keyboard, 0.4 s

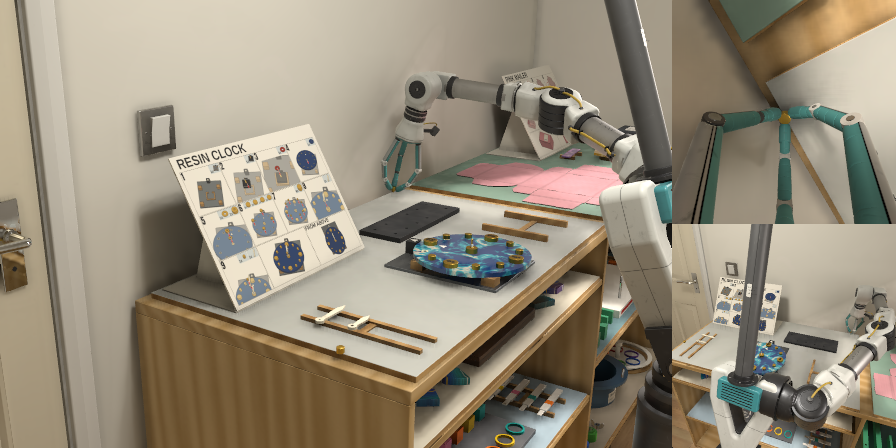R 162 558 2117, -23 96 16, -6 15 -99, 11, tips 0 -10 199, 11 6 199, -11 8 199. Base. Camera 1418, 0 30 95, 100 0 0

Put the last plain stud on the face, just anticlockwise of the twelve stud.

> d14 r36 s10 x11 thumb 0 -1 1
